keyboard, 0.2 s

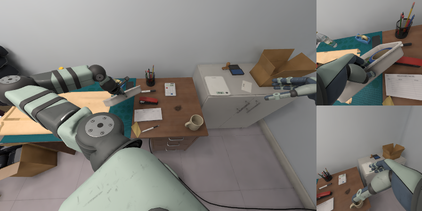R 343 257 223, -58 66 48, 69 9 72, 81, tips 13 -10 103, 18 89 104, 3 90 105, -11 90 102. L -210 577 445, 44 90 -4, 60 -33 -72, 0, tips 13 -35 103, 17 -46 105, 2 -42 103, -10 -39 101. Camera 797, 0 84 54, 100 0 0

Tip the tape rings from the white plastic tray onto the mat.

L> a14 f3 s4 k3 q6 l5
